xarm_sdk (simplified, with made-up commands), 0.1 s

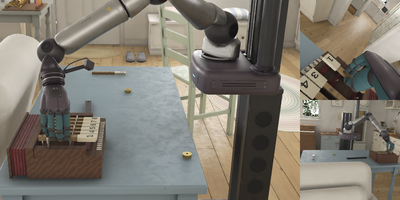R 551 407 894, -4 5 -100, -19 98 6, 7, tips 16 36 124, 21 59 125, 4 57 125, -12 53 121, -27 54 109. Base. Camera 374 1519 1431, -5 -93 -36, -100 4 2
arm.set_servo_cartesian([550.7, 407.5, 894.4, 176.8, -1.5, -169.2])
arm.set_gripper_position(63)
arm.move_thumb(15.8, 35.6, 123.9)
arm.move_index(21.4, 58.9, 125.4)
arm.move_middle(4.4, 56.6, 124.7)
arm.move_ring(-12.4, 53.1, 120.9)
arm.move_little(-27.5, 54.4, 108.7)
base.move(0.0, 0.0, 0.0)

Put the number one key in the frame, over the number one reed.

arm.set_servo_cartesian([550.9, 407.9, 886.4, 176.8, -1.5, -169.1])
arm.set_gripper_position(0)
arm.move_thumb(15.1, 49.7, 118.9)
arm.move_index(20.7, 49.2, 122.1)
arm.move_middle(4.6, 53.7, 123.1)
arm.move_ring(-12.1, 50.3, 119.6)
arm.move_little(-27.3, 54.8, 109.2)
base.move(-0.1, 0.1, 0.0)
